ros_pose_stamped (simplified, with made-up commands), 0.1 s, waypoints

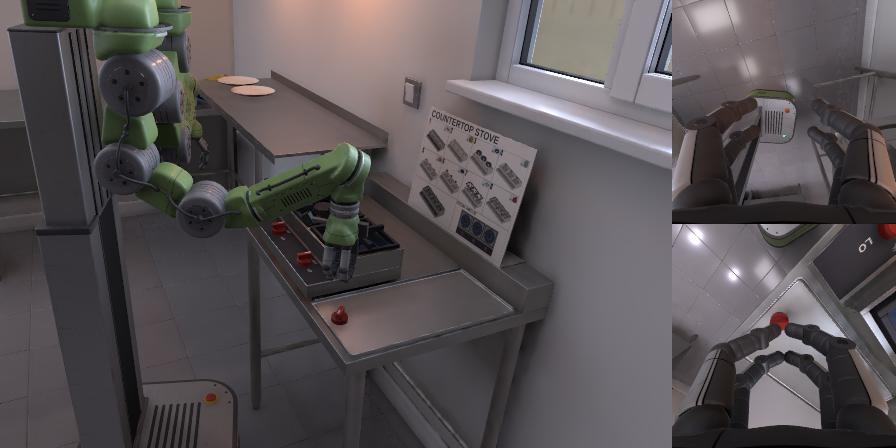R 471 -254 116, -1 1 -100, 43 90 0, 3, tips 18 -10 144, 18 9 143, -18 7 143, -18 -7 143. L 90 453 121, 0 0 -100, 100 6 0, 60, tips 18 38 147, 18 -38 146, -18 -38 146, -18 38 146. Base. Camera 279 -1262 728, 16 89 -43, 99 -15 5
right_pose: {position: {x: 0.4712, y: -0.2544, z: 0.1157}, orientation: {x: -0.218, y: -0.976, z: -0.003, w: 0.004}}
right_gripper: {position: 0.0026}
right_thumb: {thumb_x: 0.0181, thumb_y: -0.0099, thumb_z: 0.1438}
right_index: {index_x: 0.0184, index_y: 0.0087, index_z: 0.1435}
right_middle: {middle_x: -0.0184, middle_y: 0.0069, middle_z: 0.1435}
right_ring: {ring_x: -0.0184, ring_y: -0.0073, ring_z: 0.1432}
left_pose: {position: {x: 0.0904, y: 0.4533, z: 0.1209}, orientation: {x: 0.686, y: 0.727, z: 0.000, w: 0.001}}
left_gripper: {position: 0.0596}
left_thumb: {thumb_x: 0.0184, thumb_y: 0.0378, thumb_z: 0.1468}
left_index: {index_x: 0.0184, index_y: -0.0378, index_z: 0.1463}
left_middle: {middle_x: -0.0184, middle_y: -0.0378, middle_z: 0.1463}
left_ring: {ring_x: -0.0184, ring_y: 0.0378, ring_z: 0.1463}
base: {forward: 0.0000, left: 0.0000, turn_left: 0.000}

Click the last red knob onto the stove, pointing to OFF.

right_pose: {position: {x: 0.4730, y: -0.2610, z: 0.0939}, orientation: {x: -0.205, y: -0.979, z: 0.000, w: 0.000}}
right_gripper: {position: 0.0019}
right_thumb: {thumb_x: 0.0181, thumb_y: -0.0074, thumb_z: 0.1431}
right_index: {index_x: 0.0184, index_y: 0.0043, index_z: 0.1421}
right_middle: {middle_x: -0.0184, middle_y: 0.0026, middle_z: 0.1420}
right_ring: {ring_x: -0.0184, ring_y: -0.0026, ring_z: 0.1417}
left_pose: {position: {x: 0.0902, y: 0.4536, z: 0.1207}, orientation: {x: 0.687, y: 0.727, z: 0.000, w: 0.001}}
left_gripper: {position: 0.0600}
left_thumb: {thumb_x: 0.0184, thumb_y: 0.0376, thumb_z: 0.1470}
left_index: {index_x: 0.0184, index_y: -0.0385, index_z: 0.1471}
left_middle: {middle_x: -0.0184, middle_y: -0.0385, middle_z: 0.1471}
left_ring: {ring_x: -0.0184, ring_y: 0.0385, ring_z: 0.1471}
base: {forward: -0.0002, left: 0.0001, turn_left: -0.001}
